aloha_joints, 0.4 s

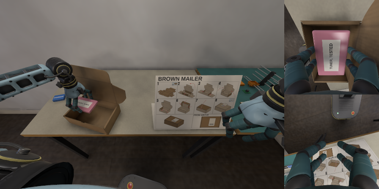R joints 97 68 -69 131 110 -108 -23, 335 -226 250, 0 0 -100, 0 100 0, 27, tips 19 -22 131, 19 22 131, -19 22 131, -19 -22 131. L joints 15 95 -17 114 -87 86 20, 385 421 119, 0 0 -100, 100 -4 0, 75, tips 19 44 131, 19 -46 131, -19 -46 131, -19 45 131. Torso joints 631. Base. Camera 130 21 552, 67 18 -72, 25 -97 0
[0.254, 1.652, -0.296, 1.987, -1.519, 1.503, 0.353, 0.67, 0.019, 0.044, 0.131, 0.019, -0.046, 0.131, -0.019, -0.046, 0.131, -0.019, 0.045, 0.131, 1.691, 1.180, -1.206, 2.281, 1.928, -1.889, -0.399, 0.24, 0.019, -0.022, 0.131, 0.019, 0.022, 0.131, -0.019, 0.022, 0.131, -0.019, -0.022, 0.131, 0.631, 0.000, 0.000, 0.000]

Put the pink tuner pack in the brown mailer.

[0.190, 1.600, -0.362, 1.974, -1.616, 1.401, 0.359, 0.53, 0.019, 0.032, 0.131, 0.019, -0.026, 0.130, -0.019, -0.025, 0.130, -0.019, 0.023, 0.129, 1.691, 1.179, -1.206, 2.280, 1.927, -1.890, -0.399, 0.25, 0.019, -0.021, 0.131, 0.019, 0.023, 0.132, -0.019, 0.022, 0.131, -0.019, -0.022, 0.131, 0.631, 0.000, 0.000, 0.000]
